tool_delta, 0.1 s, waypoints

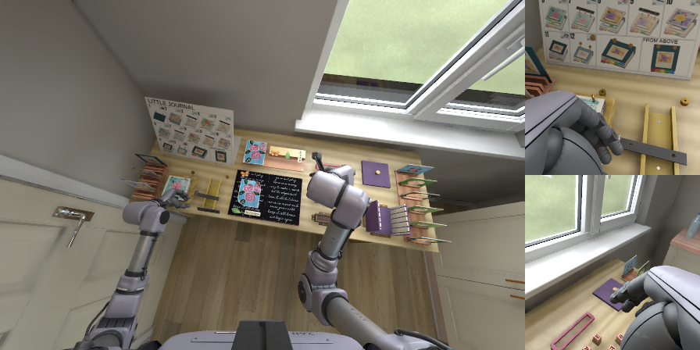R 234 571 237, -7 90 42, 98 0 17, 96, tips 15 -12 123, 26 105 124, 5 106 125, -16 106 122, -40 102 103. L -345 787 180, 48 87 -8, 37 -28 -89, 25, tips 15 -27 124, 22 -67 126, 5 -67 125, -11 -40 66, -27 -38 60. Base. Camera 1722, 0 93 37, 100 0 0

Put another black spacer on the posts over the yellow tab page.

R500500500500500500500 L518487532507478531499t500500500i500500500m500500500r500500499l500500499 B500499500
